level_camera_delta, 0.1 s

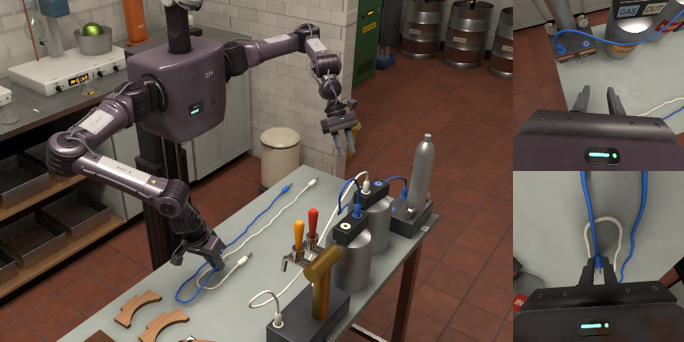R -132 998 1119, 33 92 21, -82 18 54, 15. L 277 840 1478, 26 86 -44, -87 1 -49, 32. Base. Camera 1041, -1 52 85, 100 2 0

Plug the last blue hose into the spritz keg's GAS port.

R530474519487486500485 L500500500 B500500500
